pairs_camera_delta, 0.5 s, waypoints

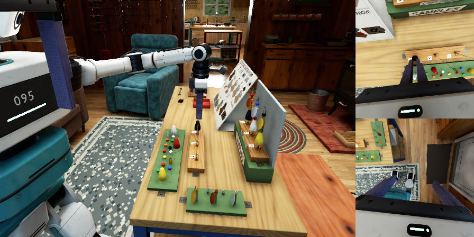R -185 2 271, 0 90 43, -29 42 -86, 128. L 90 -14 956, 0 90 43, -5 43 -90, 12. Base. Camera 1318, 0 -90 -43

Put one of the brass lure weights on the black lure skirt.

R: position x=+0 y=+0 z=+0 | L: position x=+0 y=+9 z=+4 grip=+14
